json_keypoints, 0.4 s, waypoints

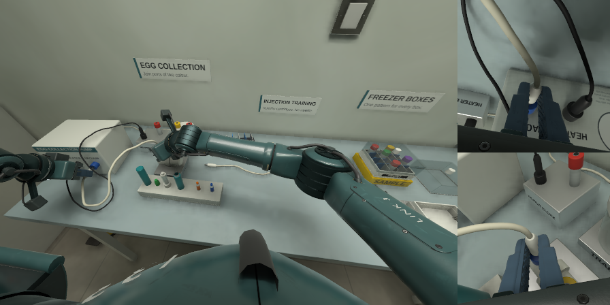R 492 296 106, 40 72 -57, 87 -49 -2, 12. L 382 513 70, 55 6 -83, -9 100 1, 12. Base. Camera 110 10 481, 72 9 -69, 12 -99 0
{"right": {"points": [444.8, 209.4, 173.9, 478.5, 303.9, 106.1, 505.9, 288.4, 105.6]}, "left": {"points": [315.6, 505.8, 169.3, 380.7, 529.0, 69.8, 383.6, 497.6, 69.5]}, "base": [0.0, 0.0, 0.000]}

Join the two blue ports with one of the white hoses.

{"right": {"points": [445.5, 209.6, 170.6, 483.7, 300.4, 101.3, 501.1, 290.6, 101.0]}, "left": {"points": [322.2, 506.7, 167.4, 388.9, 524.5, 68.7, 390.8, 504.1, 68.5]}}
